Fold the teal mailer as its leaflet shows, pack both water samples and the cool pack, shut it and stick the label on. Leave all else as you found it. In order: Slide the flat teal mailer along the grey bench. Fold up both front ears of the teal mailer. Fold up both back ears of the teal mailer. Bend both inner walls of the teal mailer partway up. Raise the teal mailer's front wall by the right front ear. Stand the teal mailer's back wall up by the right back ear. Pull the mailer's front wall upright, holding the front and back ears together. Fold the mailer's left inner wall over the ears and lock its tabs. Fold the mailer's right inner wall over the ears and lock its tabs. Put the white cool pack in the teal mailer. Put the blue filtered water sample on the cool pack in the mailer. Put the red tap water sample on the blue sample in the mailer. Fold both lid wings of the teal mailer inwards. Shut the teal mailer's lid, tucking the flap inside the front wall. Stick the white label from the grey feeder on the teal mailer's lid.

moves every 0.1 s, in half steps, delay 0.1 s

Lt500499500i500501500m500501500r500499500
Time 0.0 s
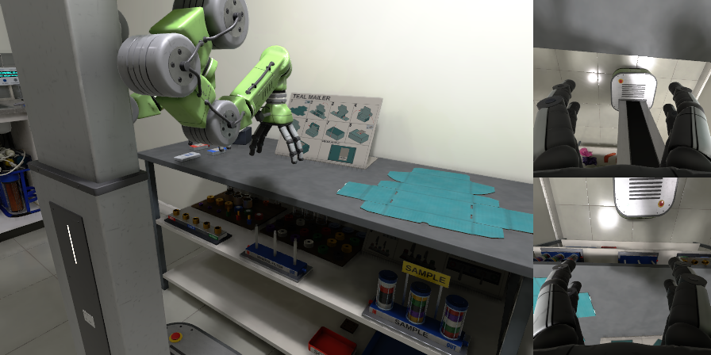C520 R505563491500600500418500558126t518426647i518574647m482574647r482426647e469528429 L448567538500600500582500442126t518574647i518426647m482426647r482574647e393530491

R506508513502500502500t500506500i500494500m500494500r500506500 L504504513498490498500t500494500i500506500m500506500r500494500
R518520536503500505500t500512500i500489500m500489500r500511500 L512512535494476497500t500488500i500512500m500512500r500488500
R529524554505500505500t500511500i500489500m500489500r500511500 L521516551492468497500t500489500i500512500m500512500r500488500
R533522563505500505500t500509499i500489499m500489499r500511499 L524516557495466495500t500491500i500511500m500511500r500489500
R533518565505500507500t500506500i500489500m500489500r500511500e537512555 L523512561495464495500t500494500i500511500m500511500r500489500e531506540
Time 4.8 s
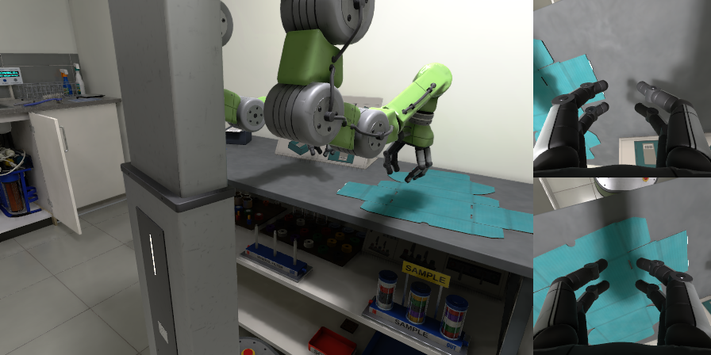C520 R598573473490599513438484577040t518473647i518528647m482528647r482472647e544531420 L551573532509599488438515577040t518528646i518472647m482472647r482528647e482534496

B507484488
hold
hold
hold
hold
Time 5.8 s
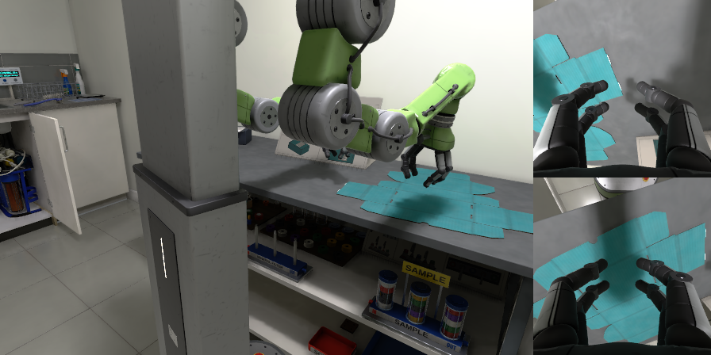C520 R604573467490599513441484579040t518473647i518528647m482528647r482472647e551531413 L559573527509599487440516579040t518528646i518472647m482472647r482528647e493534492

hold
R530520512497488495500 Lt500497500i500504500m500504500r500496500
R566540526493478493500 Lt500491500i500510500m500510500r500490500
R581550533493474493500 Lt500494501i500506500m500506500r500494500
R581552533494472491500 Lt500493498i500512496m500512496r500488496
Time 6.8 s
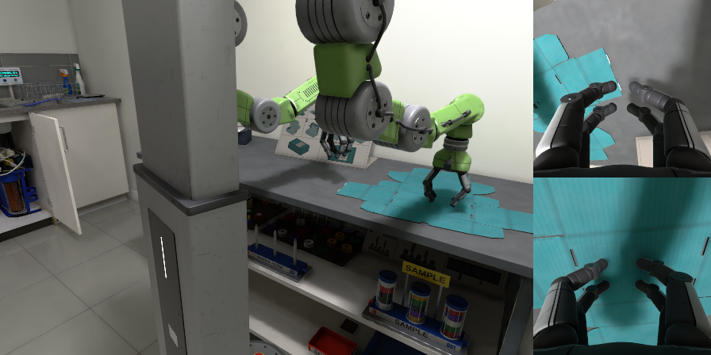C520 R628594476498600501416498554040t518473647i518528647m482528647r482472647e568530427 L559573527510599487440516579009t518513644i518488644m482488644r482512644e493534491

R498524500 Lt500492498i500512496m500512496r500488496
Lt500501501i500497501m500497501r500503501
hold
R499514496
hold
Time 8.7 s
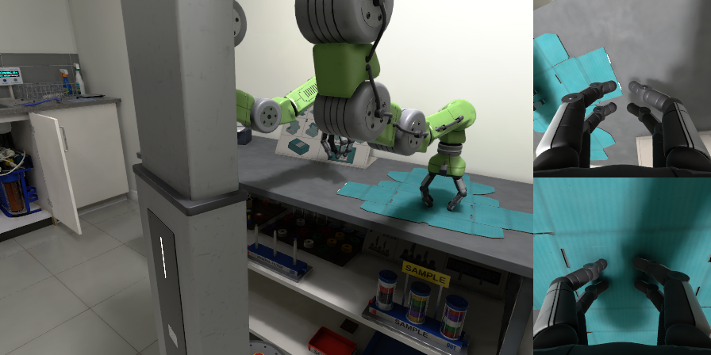C520 R625597478501600501415500553035t518472646i518523646m482526646r482471647e566533428 L559573527509599487440516579016t518516647i518484646m482484646r482516646e493534492

R435510523500518500500i500509502
R431510524498518502500i500510502r500503500
R432510526498518502500i500511502m500504501
R432510526500520502500i500512502
R433510524500518502500i500512502
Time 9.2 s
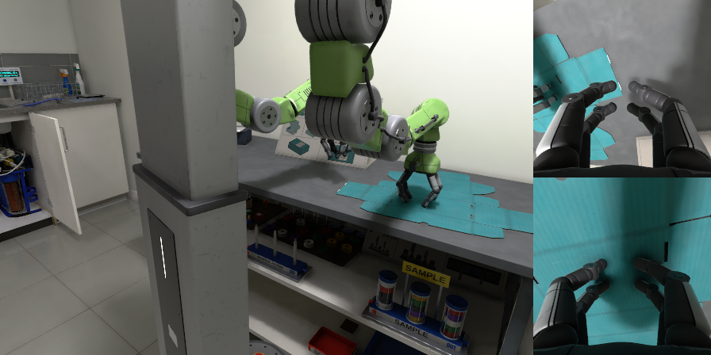C520 R610597485501600500425500566037t518472646i518524646m482527646r482473647e558536428 L559573527510599487440516579016t518516647i518484646m482484646r482516646e493534492

R435510525500518502500
R441510522500516500500i500511501
R448510519498514500500i500510501r500499500
R454510516498512502500m500504500
R461510511500510502500
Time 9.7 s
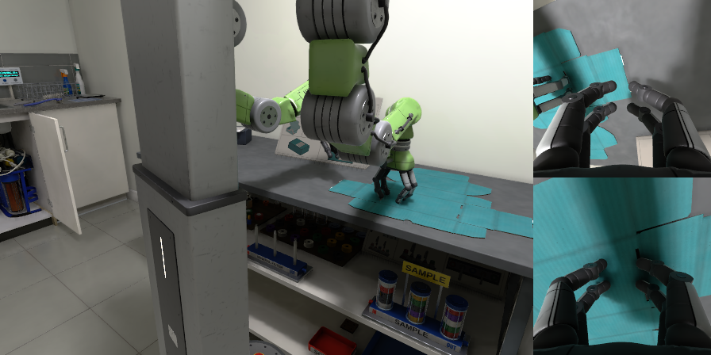C520 R595597492501600501436500577041t518472646i518528646m482528647r482474647e551539428 L559573527510599487440516579016t518516647i518484646m482484646r482516646e493534492

R473510505500508502500m500503501r500499500
hold
R492510497i500508502m500500501
Rr500498501
Ri500507502
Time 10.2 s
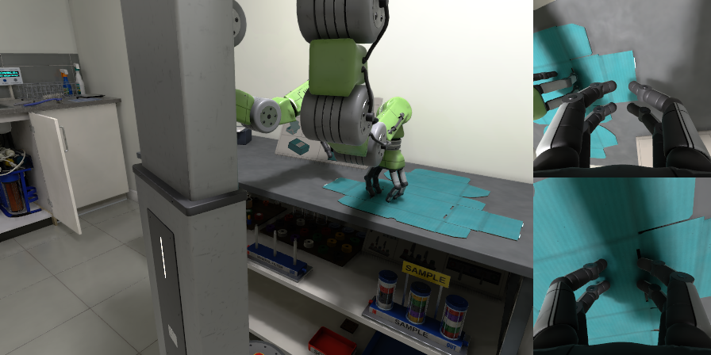C520 R591597494500600501440499580041t518472646i518529647m482530647r482473646e549539429 L559573527510599487440516579016t518516647i518484646m482484646r482516646e493534492

R497490493m500499500 L500506480500498500500
R501454486r500498500e502478498 L499518447498494498500
R518436469500498500500t500505500i500493499m500494499r500506499 L498528422496492497500
R536454437502496502500t500511500i500485498m500488499r500512499 L498532412496490497500
R550480418505494505500t500511500i500485499m500488500r500512500 L500536411497490495500
R557492411507492507500t500505500i500488499m500495500r500505500 L502538413497492495500
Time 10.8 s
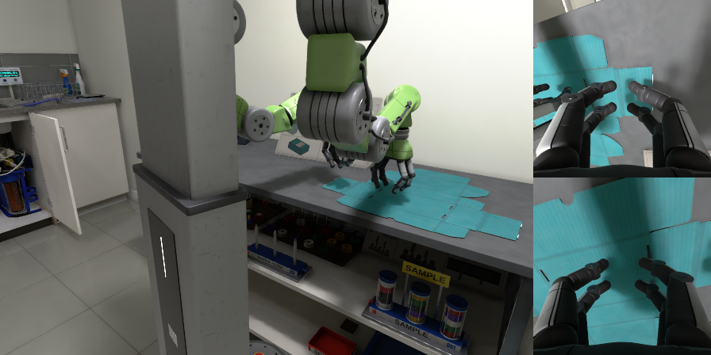C520 R594587487499600501439498579036t518476647i518528647m482525647r482476646e549536425 L559579513512598486436518575016t518516647i518484646m482484646r482516646e488540485

R557498411507492507500t500503500i500494500m500495500r500503500 L501544427496492497500
R556500415507492507500t500504499i500493498m500493498r500507498 L499554449494490497500
R554500414505490507500t500514495i500482492m500480492r500520492 L497554471495490495500
R552500414505490507500t500502499i500496499m500497499r500503499 L498546489497490495500
R554498414507492507500t500497501i500504502m500505502r500495502 L498534498496490497500
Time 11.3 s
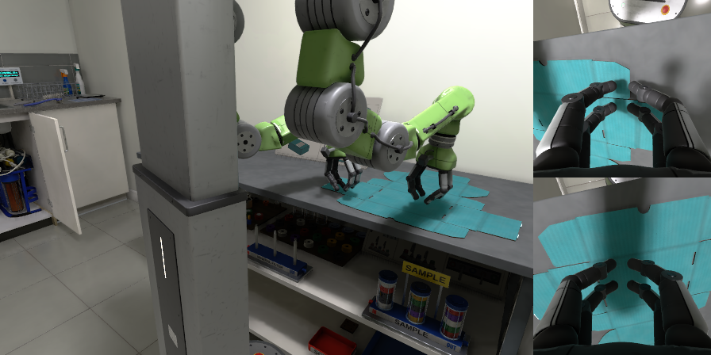C520 R610587463491599509433488573009t518487645i518512645m482511644r482489644e553536413 L559592496516597484431523568016t518516647i518484646m482484646r482516646e479549478

R555498412507492507500t500493503m500509504 L498524500496492497500
R552508418507490505500 L496514499496494497500
R545524429507490505500 L496508499498496498500
R531536451505492505500
R514540476503494505500e520500493 Le498504500
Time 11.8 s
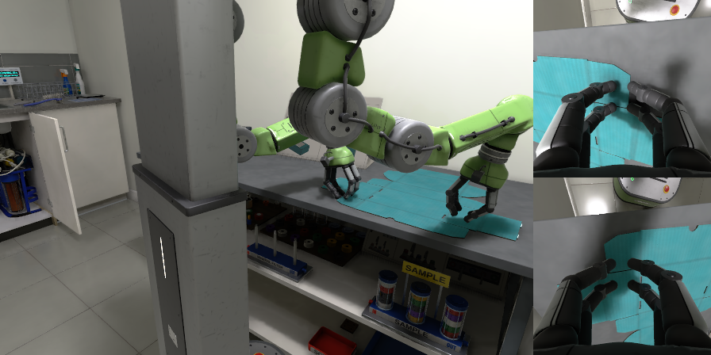C520 R624589441483597515428477566016t518484647i518516646m482516647r482485646e561534406 L559597496520597483427526563014t518514646i518484646m482484646r482515646e477551477

R503536494504496503500
R500526500 Lt500503502r500501501
R498516500
L498506498t500504502
Rt500498501 Lr500502501
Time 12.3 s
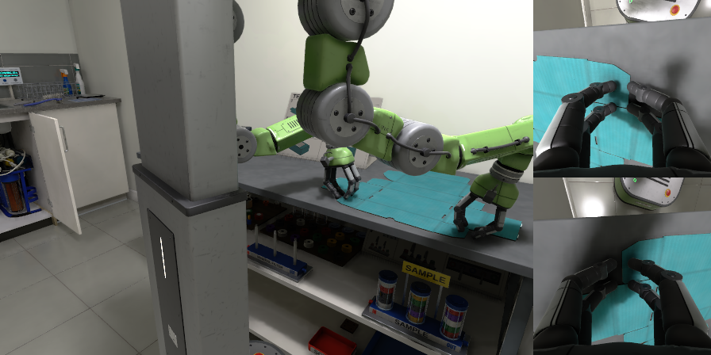C520 R626597438481597517427474563014t518486646i518516646m482516647r482485646e564535405 L559597496520597483427526563014t518514646i518484646m482484646r482515646e477551477

Lt500505502
Rt500497501
R491504503 Lt500505502
R482504509 L498506498500502500500
R477504512500502502500t500497501 L501506496t500506502r500502501
R479504513t500497502 L505506493
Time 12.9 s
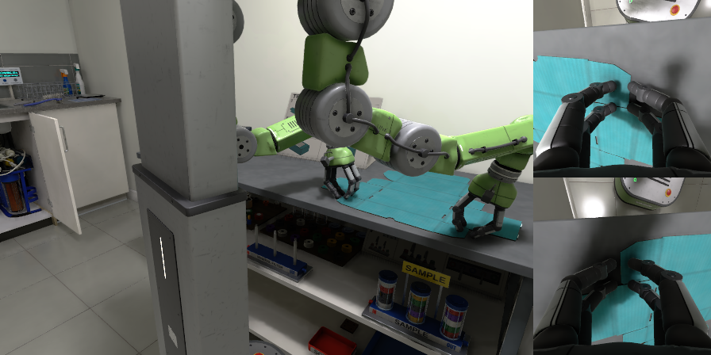C520 R625597439481597517427474563015t518485646i518516646m482516647r482485646e563536406 L560597496520597483427526563015t518515646i518484646m482484646r482516647e477551477

R484502509t500497502 L506506491
L503506492
R493502503 L501504494
R493498503 L501500496t500501501r500497499
R489496504r500503500 L498498500t500496499i500503499m500503499r500493498
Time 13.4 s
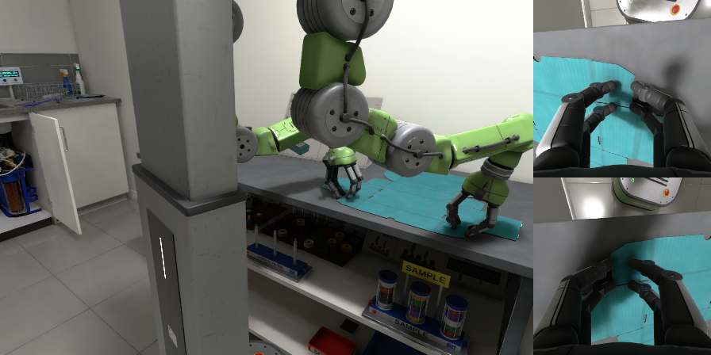C520 R622596440481597517427475564018t518482647i518516646m482516647r482482647e561536406 L561596495519597483427526563019t518519647i518484646m482484646r482520648e478551478

R483496505502502500500t500501499r500504499 L493498505500504498500t500491497i500509497m500509497r500487496
R472498509500504500500t500502499 L485498518500506498500r500488496
R456498516500508500500t500502499r500507498 L476498530500508500500t500496498i500504499m500504499r500491497
R440500526502510500500t500503499r500509498 L468498543498512500500t500500499i500499501m500499501r500494498
R430500530502512502500r500510497 L462498552498514500500t500501501i500496502m500496502r500496499
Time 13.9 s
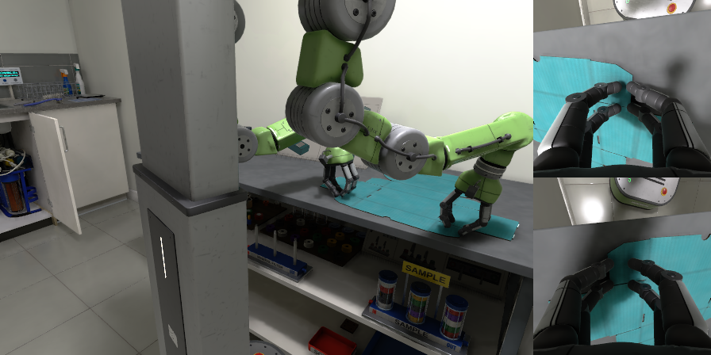C520 R618596442482597517429475566019t518481647i518516646m482516647r482479648e556537405 L558596498519597483429525566005t518513645i518492644m482492644r482516646e477551478

R423500533502514502500t500504499r500511497 L459498558500514500500t500502501i500496501m500496501r500497499
R423498535502516502500 L459500558500516500500t500503502i500494502m500494502r500499500
R429498532502514502500t500503499r500511496 L464500554500516500500t500502501r500497499
R438500529502510502500 L467500545500512500500
R451500524500508502500r500511496 L475500534500510500500r500494498
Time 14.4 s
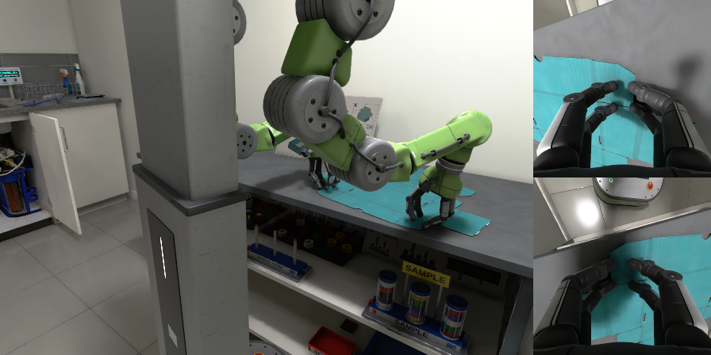C520 R600596450484597520438475575016t518484647i518516646m482516647r482482647e541542402 L548596514517597480438526574014t518515647i518486646m482486646r482520648e477549480

R467498516500506502500 L484500521500508500500t500501500r500493498
R480494511 L492496511r500492498
R487488506 L498488502r500491498
R491480504502500500500t500499500r500511496 L501480496r500490497
R493474505 L501474494r500488497
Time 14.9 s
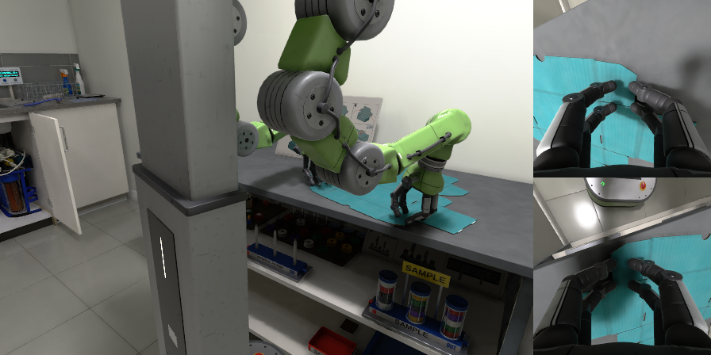C520 R592595454485597520442475578015t518485646i518516646m482516647r482483647e537543401 L544595520516597479442526577016t518516647i518485647m482485647r482521648e477548482

R491472506 L504472491r500487496
R488470510 L506470487r500486496
R487470514 L511470484r500486495
R485472518 L512472480r500485495
R482478521r500510497 L514476476r500484495
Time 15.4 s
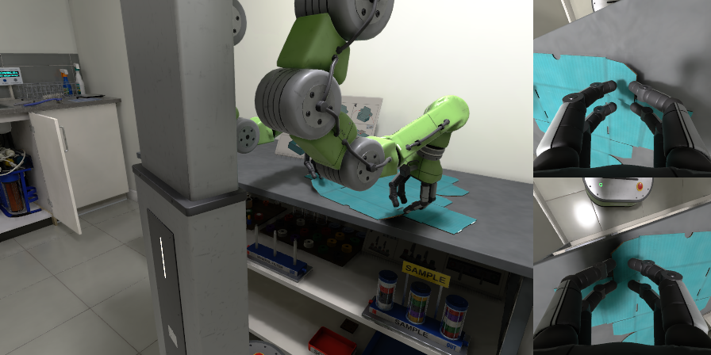C520 R591587456486597520442475578016t518484646i518516646m482516647r482484646e537541401 L545588518516597480442525577016t518516647i518485647m482485647r482521648e478546482

R480482523 L517480475r500485495
R477484524 L520486471r500484495
R477490526r500504500 L520490469r500485495
R490488510t500494500i500506500m500506500r500492502 L509490485t500508501i500494500m500494500r500497498
R514480478500500500500t500492500i500508500m500508500r500485503 L484482519502502500500t500508500i500492500m500491500r500514503
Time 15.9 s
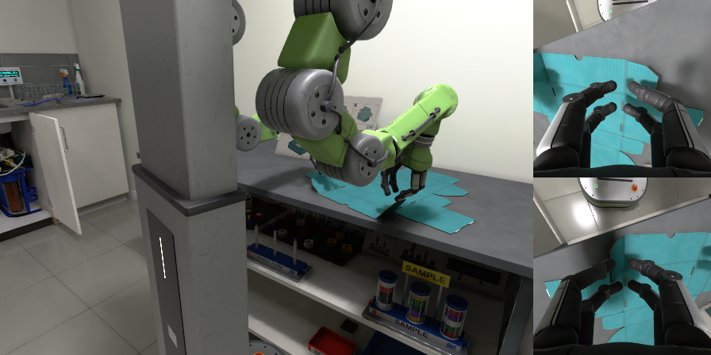C520 R586582462485597520442475578016t518484646i518516646m482516647r482493643e537540402 L550582512516597480442526577015t518516646i518485647m482485647r482507643e480545482

R529500454r500485502 L464500542r500517504
R534538447e502502490 L458536549500500500500m500496500r500514503
R527564462502500502500r500495501e499512492 L469564537496500497500i500498500e495514503
R508572487504500503500e500508498 L490572512496500497500e491522496
R497556504 L503556496
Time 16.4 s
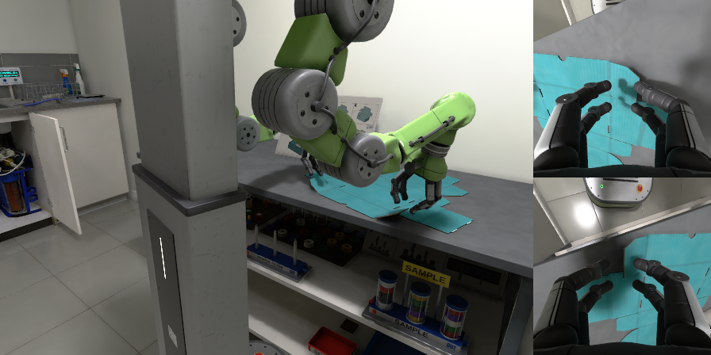C520 R593588453484596521442474577031t518476646i518524647m482524647r482478646e538540401 L543588521516596479443527577031t518524646i518477647m482476647r482523646e478545483

R495526503r500499500 L503524494
Re498516500 L499502496500500498500e498500498
hold
hold
L500500500
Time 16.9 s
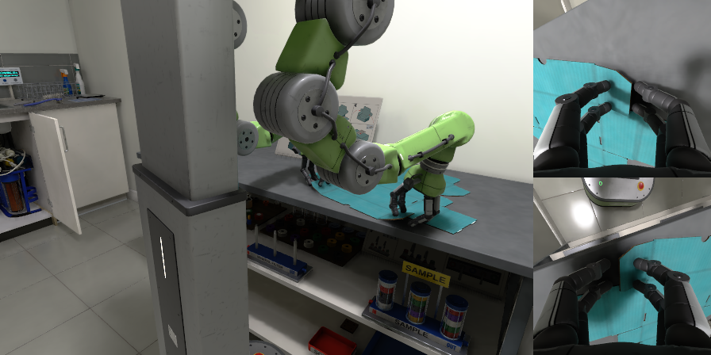C520 R593595453484596522442473577032t518476646i518524647m482524647r482476647e537542400 L543595520517596478443528577032t518524646i518476647m482476647r482524647e477548482

hold
R492500509i500499500m500499500r500501500 L505500493t500499500i500502500m500502500r500499500
R481500525500502500500t500505499i500491498m500491498r500509498 L519500485500502500500t500494499i500509498m500509498r500492498
R476490532t500506498i500490497m500489497r500510497 L524490480t500498500i500503500m500502500r500498500
R481474525502502500500t500507498i500489497m500489497r500511497 L518472481t500496499i500507498m500507498r500494498
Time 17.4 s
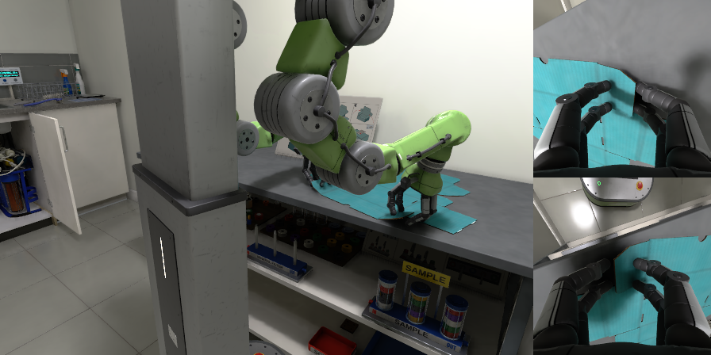C520 R590595457484596522443473578026t518479646i518520646m482520646r482480646e536543401 L546596518516596478443528578025t518521646i518481646m482481646r482520646e479548482

R484464519t500500501i500500501m500500501r500500501 L514464480t500501501i500498501m500498501r500501501
R482464521t500497502i500506502m500507502r500494502 L514464476
R479468525r500492503 L517468473r500502501
R474476530502500502500m500505501 L522476467496500497500i500498500m500498500
R474484534504500503500i500502501r500497501 L525486464
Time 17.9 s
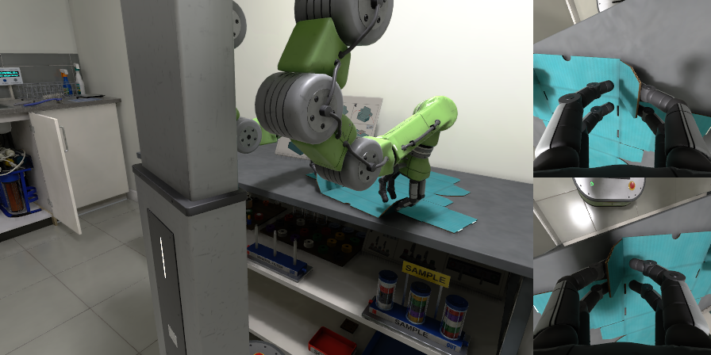C520 R586588463484596523444472578024t518479646i518519646m482519646r482479647e536541402 L550588513517596478443528578026t518522647i518480647m482480647r482522647e480546482

R474494534506500503500r500499500 L525494464494500497500t500499499r500499500
R474502532506500503500r500501499 L523502465r500499500
R476510530506500503500t500502499r500502499 L522510467496500497500
R479518527503500505500t500503499 L520518471495500495500t500498500
R482526521504500503500r500502500 L514524476495500495500t500498500r500498500
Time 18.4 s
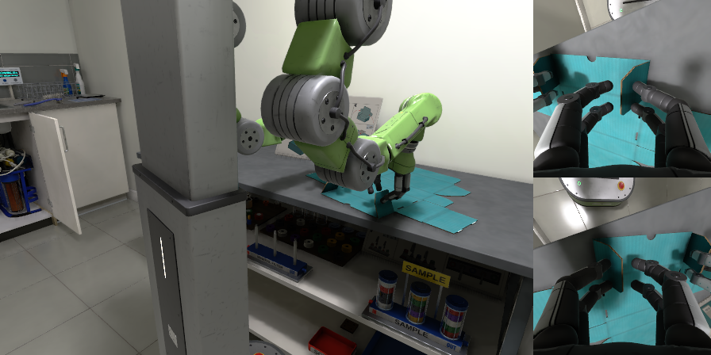C520 R579587472482595526444468577028t518478647i518521647m482521646r482477647e536543403 L557587503518595475444531577027t518522646i518479646m482479646r482522647e482547481

R487530516506500503500t500501500 L509530483496500497500t500499500
R492530509r500502500 L504530491496500497500t500501500
R496524501504500503500t500499500 L501524494t500501500
R496510499
R501484494498500498500 L495486503502500500500
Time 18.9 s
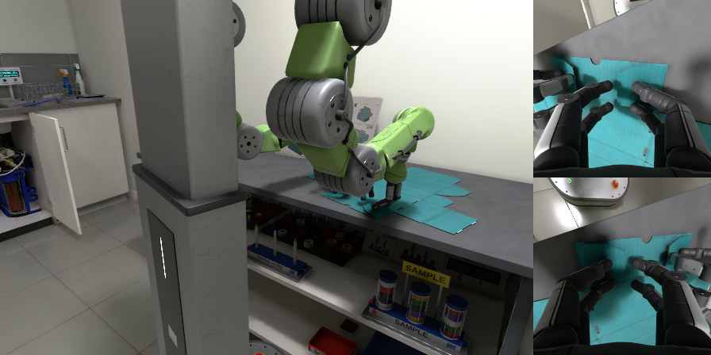C520 R577594476479593529445464576025t518480646i518521647m482521646r482480646e536545403 L560594500521593471445535575025t519520646i518479646m482479646r482520647e481550481

R509452485491500494500t500499501 L490454512507500505500
R519428475487500492500 L481428525513500508500
R525424466488500490500 L474422534512500510500
R537436456488500490500t500505500i500495500m500496500r500504500 L469436549512500510500t500496500i500505500m500505500r500496500
R552460447485500491500 L465460567512500510500
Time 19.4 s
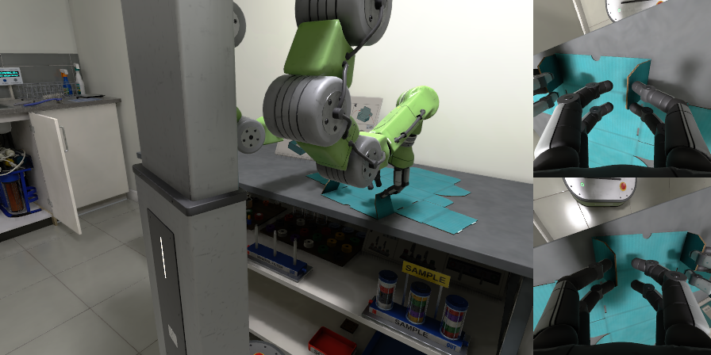C520 R580581471485596522443473578027t518479647i518521647m482521646r482480647e537540404 L556581505516596478443527578026t518521646i518479646m482479646r482520647e483545482

R563482442485500491500t500502500i500498500m500498500r500501500e513484506 L464482577512500510500t500498500i500502500m500502500r500499500e505460515
R568494441485500491500t500506498i500492497m500492497r500508497e511498504 L465494581514500511500t500494498i500508497m500508497r500490497e503466515
R551498454489500492500t500501500i500499500m500498500r500501500 L472498562513500508500t500499500i500501500m500501500r500499500
R522498478t500504499i500495499m500496499r500505499 L487500528t500496499i500506498m500506498r500493498
Rt500498501i500502502m500502502r500498502 L495498505t500493498i500511497m500511497r500490496
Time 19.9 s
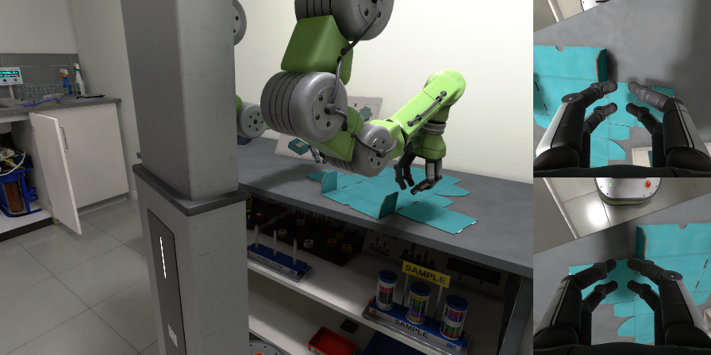C520 R596576457492599511442486580012t518486646i518514645m482514645r482486645e542536405 L548576524508599489441513580012t518515645i518486645m482486645r482513646e484536486

R498498498i500502501r500498501 Lt500501501i500498501m500498501r500503501
hold
Ri500501500r500499500
hold
R500500500
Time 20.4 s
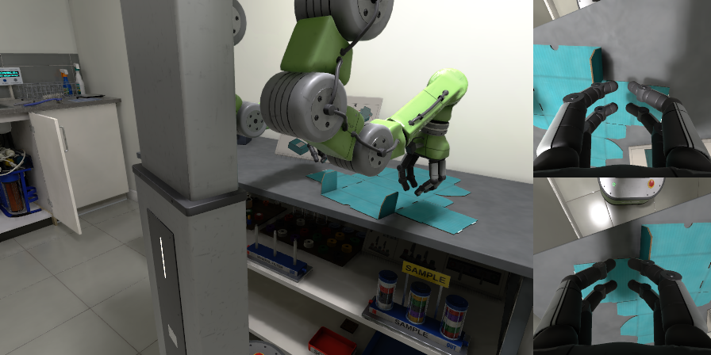C520 R597576456493599510442487580016t518484647i518516647m482516647r482484647e542536405 L547576525507599490441512580015t518516647i518485646m482485646r482515647e484536486

hold
hold
R535502523502500500500 L532502526498500498500
R571506547504500503500 L568506553496500497500
R591508559505500505500 L585508566494500497500
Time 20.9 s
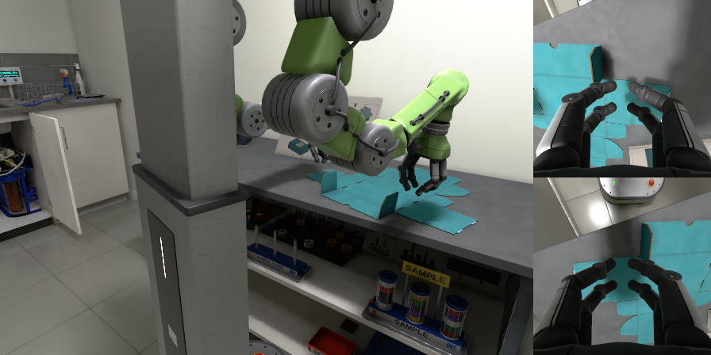C520 R600576458493599511442487580016t518484647i518516647m482516647r482484647e545536407 L550576527508599490441513580015t518516647i518484646m482484646r482516647e487536488

R595510560506500503500 L587508569495500495500
R591506559506500501500 L583506568497500495500
R585506556506500501500 L580506565497500493500
R582516552506500501500 L576518561497500493500
R577534549508500501500 L569534555497500493500
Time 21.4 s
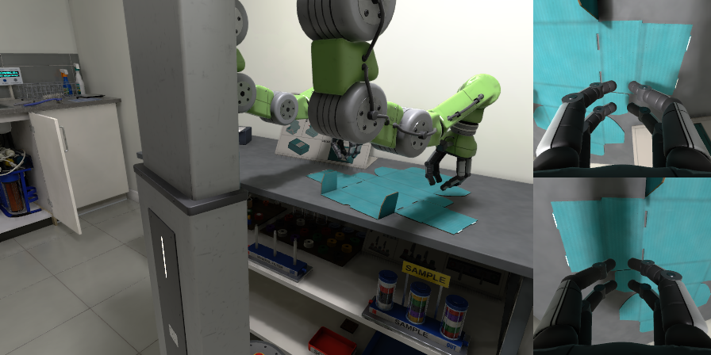C520 R624579474488598514442482580016t518484647i518516647m482516647r482484647e568530422 L573580545510598484442519580015t518516647i518484646m482484646r482516647e508530506

R551558532508500501500 L546556537497498493500
R522572514508502501500 L521572518497498493500
R504562503506502501500 L503564505497498493500
R496542497506500501500 L496542497497498493500
R494522501 L497522491499500496500
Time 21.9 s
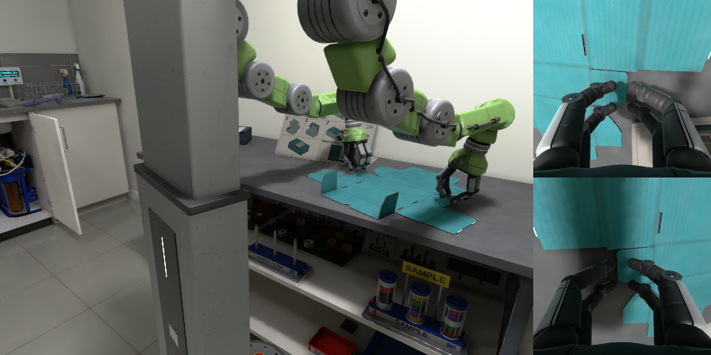C520 R636594482485597519443476579016t518484647i518516647m482516647r482484647e580527428 L585594554514597480443524578015t518516647i518484646m482484646r482516647e517526516

R490508508 L504508489
R488506512 L507506485
R490504512 L507506485
L504504489t500502501
R493502505502500500500 L501504492
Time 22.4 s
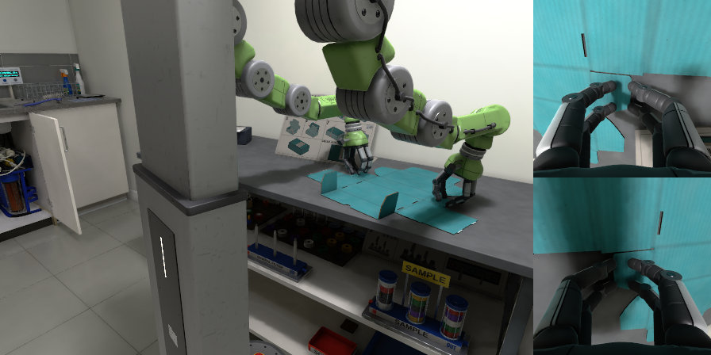C520 R635597484485597520443475578016t518484646i518516647m482516647r482483647e580528429 L586597552515597480443526578015t518515646i518484646m482484646r482517647e517527515

R493498503 L501500492
R493494503 L501494492r500497499
R493488503r500504499 L501488492r500496499
R493480503 L499482494r500495499
R493474503t500501500r500506499 L499474494t500499499
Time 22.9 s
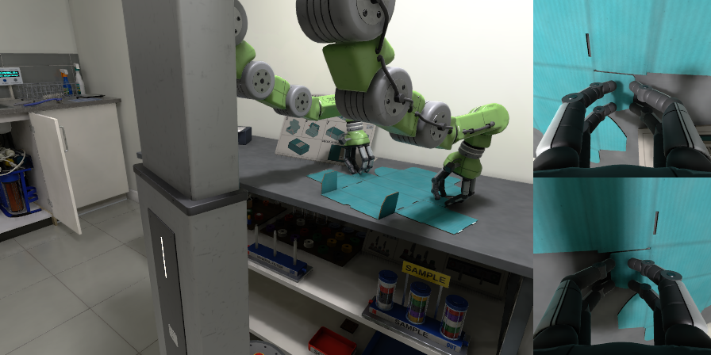C520 R634596485485597521443474578017t518483647i518516647m482516647r482480648e579529429 L586596551515597479443526578017t518517647i518484646m482484646r482520648e517527514

R491472504 L500470490r500493498
R488468508r500507498 L504470487r500492497
R488468512r500508498 L507470485t500499500r500491497
R485472516t500502499r500509497 L511470482
R483474517r500510497 L512474478t500499500r500490497
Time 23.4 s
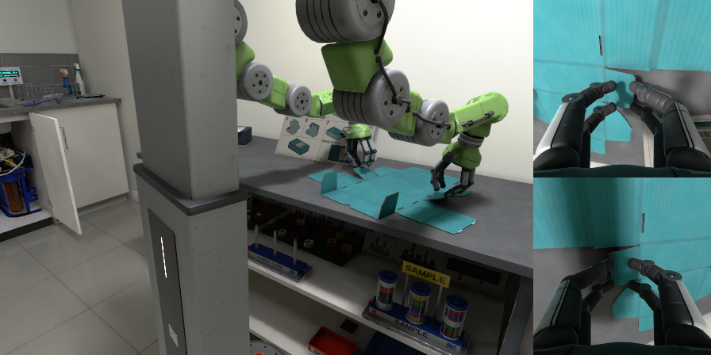C520 R633588486486597521443475578017t518483647i518516647m482516647r482480648e578527429 L587588549515597480443525578016t518517646i518484646m482484646r482520648e517526513

R480478521t500502499r500511496 L514478476r500489497
R479482525 L515484472t500499500r500489497
R477486526t500499500r500511497 L518488469r500489497
R480492523t500496501i500503500m500503500r500505499 L515492472t500503500i500496500m500496500r500495498
R499490496498500502500t500491501i500508500m500508500r500494501 L496490499500500502500t500509500i500492500m500492500r500506500
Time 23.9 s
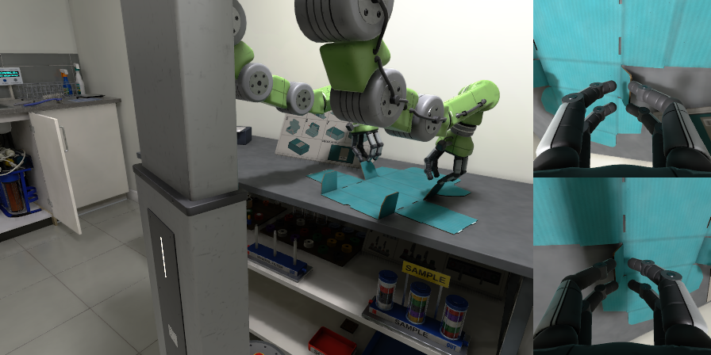C520 R629581493486597521443475578016t518484646i518516647m482516647r482490644e576526433 L592581543516597480443525578015t518515647i518484646m482484646r482510644e520525510

R521490465498500500500r500489502 L474492530t500508500r500511501
R532516449t500495500r500488502 L461518546r500512502
R532552449502500502500r500492502 L460550543496500499500
R517570473504500503500r500495501 L478568522496500497500r500505502
R500566498504500503500 L498566502498500498500
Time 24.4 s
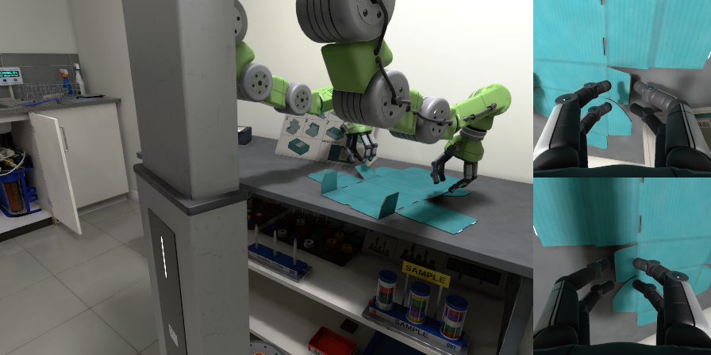C520 R634586484485597521443474578032t518476647i518523647m482524647r482479646e579527429 L586586551515597479443526578031t518524647i518477646m482477646r482521646e517525514

R495542503 L503542494498500498500
Rr500499500 L501512496
hold
R494498499
R496498499
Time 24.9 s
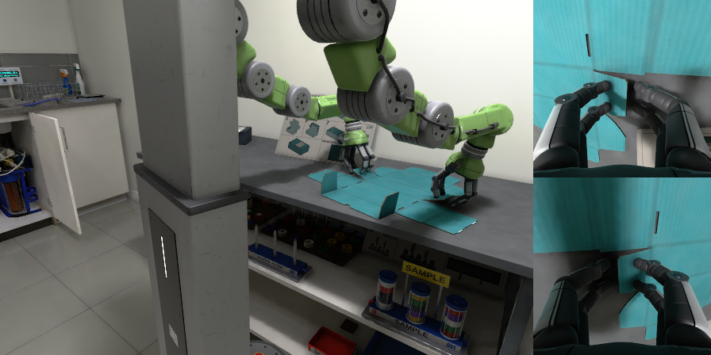C520 R635596484483596522444472578032t518476647i518524647m482524647r482476647e580528428 L586596551517596477443528577031t518524647i518476646m482476646r482524647e517527515

L498498500
hold
L496498499
hold
hold
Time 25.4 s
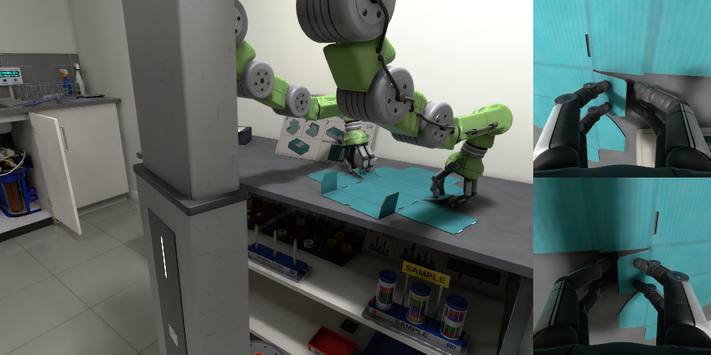C520 R635596484484596522444472578032t518476647i518524647m482524647r482476647e580528428 L586596552517596477443528577032t518524647i518476646m482476646r482524647e517527515

hold
R486498512t500503499i500497499m500497499r500502499 L507498483t500499500i500501500m500501500r500498500
R475496526t500507498i500490497m500490497r500509497 L518496469t500494499i500508498m500508498r500491498
R475482524t500502499i500497499m500497499r500502499 L516482470t500498500i500502500m500502500r500498500
R483466517t500506499i500492498m500491498r500509498 L512466478t500496499i500506499m500506499r500494498
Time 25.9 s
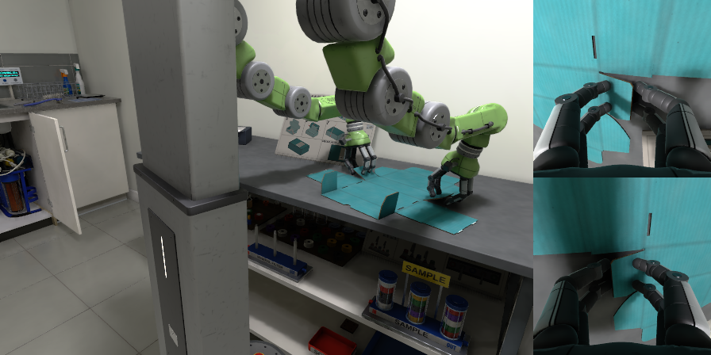C520 R632595487483596522444473578026t518479646i518521646m482521646r482479646e578529430 L588596548517596477443528577028t518522646i518478646m482478646r482521646e517528514

R482462519t500499501i500503502m500503502r500498502 L513462476t500501501i500499501m500498501r500502501
R479466525t500499501 L515466472i500499501
R477472528502500500500r500496502 L520472469r500503501
R474480532m500502500r500497500 L523480465
R474488534502500500500i500501500r500499500 L525488464498500500500
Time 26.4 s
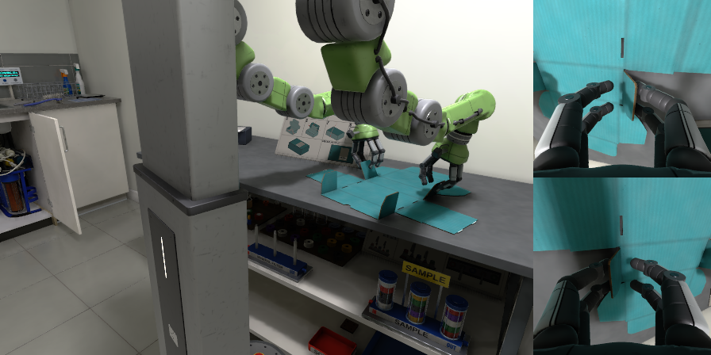C520 R627587494484596522444472578025t518479647i518520647m482520647r482479647e576528432 L592587542517596478443528578026t518521647i518480647m482479646r482521647e519527510

R471496535 L525496464t500499499
R474506532502500502500r500501500 L523506465498500498500
R477514528 L518514467
R480522523502500500500 L515522472498500498500t500498499r500499499
R483528517504500501500r500502500 L512526478r500498499
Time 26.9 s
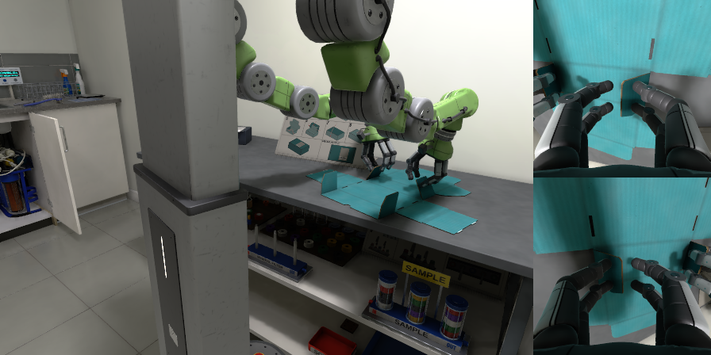C520 R621588503483596523444471577027t518478647i518521647m482521646r482478647e574528436 L599588532517596477444529577026t518522647i518480647m482479646r482522647e522527506

R488530512 L507530485496500499500
R493528505r500502499 L503528492t500500501r500498500
R496516499 L500516498
R499498496 L496498499
R506464487496500497500 L488464508504500501500t500502501
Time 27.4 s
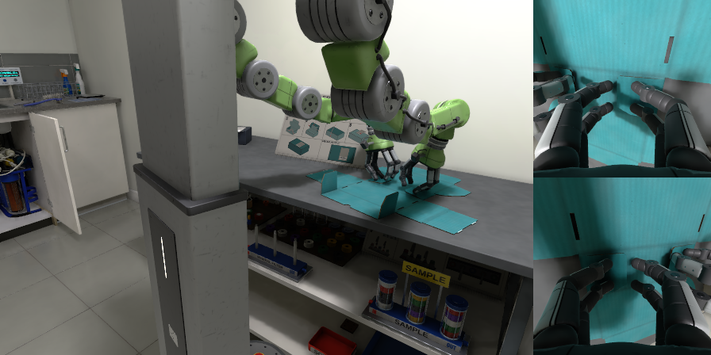C520 R618594506482595525444470577025t518480646i518521647m482521646r482480646e573529438 L602594529518595475444531577024t519520646i518480647m482479646r482520646e524527506

R517426475493500495500e505476497 L480426523509500504500r500501500e496498501
R518414455491500492500t500499500r500499501 L462416532511500506500t500501500
R516426434489500492500t500503500i500497500m500497500r500502501 L443426536511500508500t500496500i500503500m500502500r500498500
R506454414489500494500t500505500i500495500m500495500r500504500 L419452532510502510500t500495500i500504500m500505500r500496500
R494478399489500494500t500503499i500495499m500496499r500504499 L402478523510502510500i500504500
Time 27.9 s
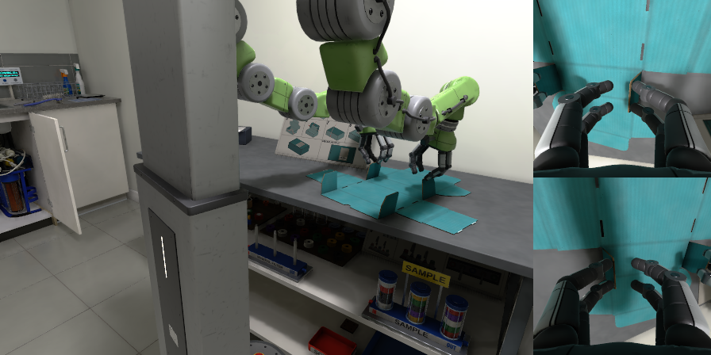C520 R622579497487597519443477579025t518480647i518521647m482520646r482479647e572526434 L594579536514597482442523579025t519520647i518480647m482479646r482521646e520528506

R485492394487500494500t500510496i500484494m500484494r500516494 L395494519509500508500t500497499i500504499m500503499r500497499
R483496401489500494500t500502499i500496499m500497499r500503499 L402496515509500508500t500492497i500510496m500509497r500491497
R491498439492500497500t500507498i500490497m500490497r500510497 L437498509t500499500i500501500m500501500r500499500
R496500477t500496502i500507503m500507503r500494503 L477498504t500502501i500498501
Lr500503502
